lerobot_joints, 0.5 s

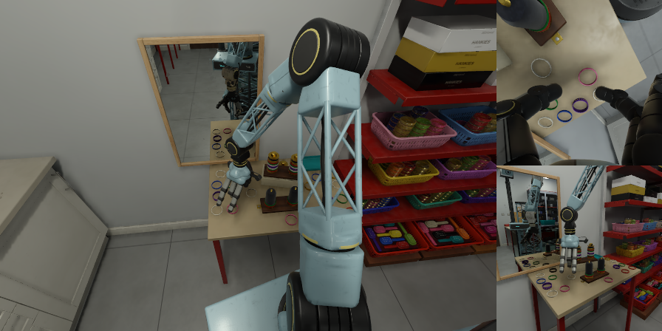R joints 24 39 28 118 -33 32 -98, 627 -10 152, -2 1 -100, -58 82 2, 51, tips 0 -39 166, 30 119 162, 0 35 168, -30 123 158. Torso joints 541. Base. Camera 17 176 955, 66 -24 -71, -34 -94 0
{"j1.pos": 23.9, "j2.pos": 39.2, "j3.pos": 27.8, "j4.pos": 117.6, "j5.pos": -32.8, "j6.pos": 32.0, "j7.pos": -98.0, "grip.pos": 33, "thumb_x.pos": 0.0, "thumb_y.pos": -38.7, "thumb_z.pos": 166.3, "index_x.pos": 30.3, "index_y.pos": 119.1, "index_z.pos": 161.9, "middle_x.pos": 0.0, "middle_y.pos": 35.5, "middle_z.pos": 167.9, "ring_x.pos": -30.3, "ring_y.pos": 122.6, "ring_z.pos": 158.5, "t1.pos": 541.4, "forward.pos": 0.0, "left.pos": 0.0, "turn_left.pos": 0.0}

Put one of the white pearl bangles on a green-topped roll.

{"j1.pos": 10.8, "j2.pos": 46.6, "j3.pos": 23.4, "j4.pos": 112.8, "j5.pos": -35.4, "j6.pos": 28.5, "j7.pos": -87.5, "grip.pos": 38, "thumb_x.pos": 0.0, "thumb_y.pos": -41.5, "thumb_z.pos": 165.4, "index_x.pos": 30.3, "index_y.pos": 125.4, "index_z.pos": 155.5, "middle_x.pos": 0.0, "middle_y.pos": 39.8, "middle_z.pos": 167.1, "ring_x.pos": -30.3, "ring_y.pos": 122.9, "ring_z.pos": 158.2, "t1.pos": 541.4, "forward.pos": 0.1, "left.pos": 0.0, "turn_left.pos": 0.0}
